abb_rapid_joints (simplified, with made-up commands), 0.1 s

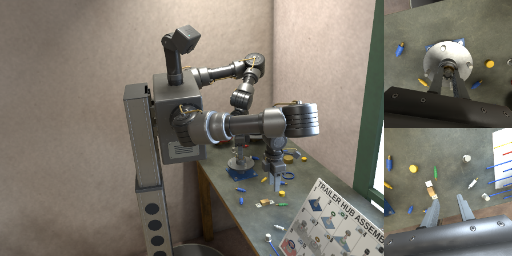R joints 106 35 -118 136 -68 -4 1, 381 -240 141, 0 0 -100, 10 -99 0, 39. L joints 98 5 -114 134 -67 -10 -159, 325 91 101, 0 0 -100, 24 97 0, 21. Torso joints 745. Base. Camera -2 -1384 971, 7 90 -43, 99 -11 -9
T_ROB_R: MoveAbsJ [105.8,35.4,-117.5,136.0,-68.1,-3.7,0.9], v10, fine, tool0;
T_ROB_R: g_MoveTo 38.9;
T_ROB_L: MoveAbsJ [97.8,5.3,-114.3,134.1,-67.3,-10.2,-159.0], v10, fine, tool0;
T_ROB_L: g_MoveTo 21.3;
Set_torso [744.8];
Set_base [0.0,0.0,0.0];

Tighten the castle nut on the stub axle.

T_ROB_L: MoveAbsJ [97.8,5.3,-114.3,134.0,-67.3,-10.1,-157.5], v10, fine, tool0;
T_ROB_L: g_MoveTo 31.3;
Set_base [0.1,0.0,0.0];
